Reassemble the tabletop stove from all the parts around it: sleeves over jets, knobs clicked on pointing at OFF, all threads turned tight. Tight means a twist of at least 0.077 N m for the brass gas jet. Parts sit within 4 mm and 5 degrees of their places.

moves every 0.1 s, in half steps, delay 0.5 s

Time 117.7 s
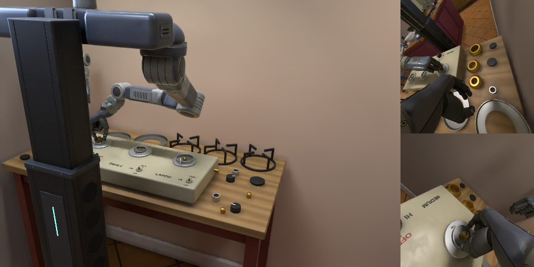C522 R394630559501600500401501516012t514527624i515567626m506543573r490540566l479539559e492580527 L354617619498599517484483597021t515471624i523435625m506435626r490460566l479461560e335540568

R499496496501448502500
R501498497
R506498498500498500500
R506500498
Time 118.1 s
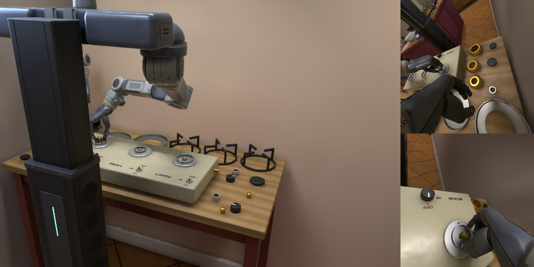C522 R394630559501600500414501449013t514527624i515567626m506544574r490540566l479539559e480574533 L354617619498599517484483597021t515471624i523435625m506435626r490460566l479461560e334539568

hold
Rt500504500i500494500
R499500498500506500500
R501498497500508500500t501504500i501494500
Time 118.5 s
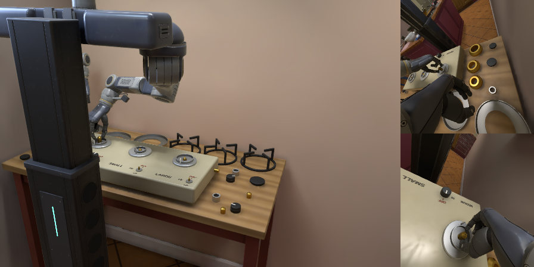C522 R393629559500600500435500424013t514527624i515567626m506544574r490540566l479539559e468569535 L354617619498599517484483597021t515471624i523435625m506435626r490460566l479461560e334539568

R503498497500510500500t501504501i501494500e510496503
R503500497502512499500t500503500i500499499
R503500497502518499500t500504500i500499499
R503500497500534500500t500503499i501494498
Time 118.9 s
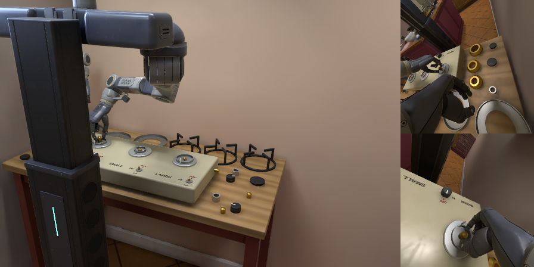C522 R394629559500600500434500424010t514529624i515564626m506544574r490540566l479539559e468569535 L354617619498599517484483597021t515471624i523435625m506435626r490460566l479461560e335539568

R501500497500562500500t501509497i502486496m500500498r500500499l500500499
R502500499500584500500t502516494i503479493m500500497r500500497l501500497
R504498499500590500500t503519493i504478492m500500497e572526475
R503498497500588500500m500500497r500500497
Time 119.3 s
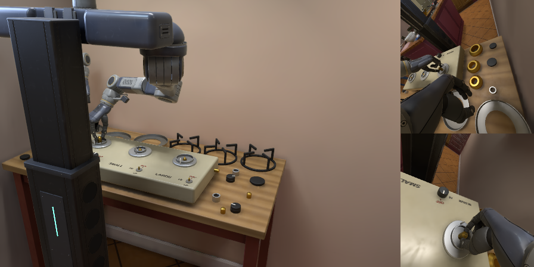C522 R394629559500600500428501430005t515532625i515562626m506544574r490540566l479539559e471569535 L354617619498599517484483597021t515471624i523435625m506435626r490460566l479461560e335539568

R503498497500586500500m500500497r500500497l501501497
R502498495500584500500m500500497
R502500495502582499500t506518494m500500497r500500497
R500498496502584499500t508518494i498479491m500500497r500501497l500500498
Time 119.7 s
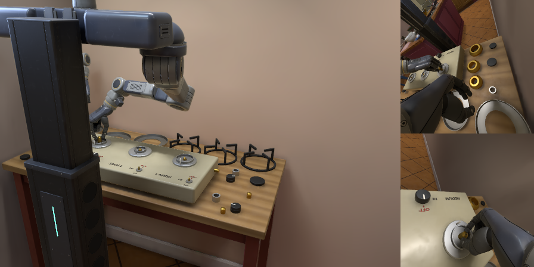C522 R394629559501600500404501473003t514534624i516560626m506544572r490540564l479539558e482575532 L354617619498599517484483597021t515471624i523435625m506435626r490460566l479461560e335539568

R500498496500590500500
R501498497500598500500t510518494m500500497r500501498l500500498e448536481
R501500497501604497500i504480492m500500497r500501498l500501498
R499500496501604497500
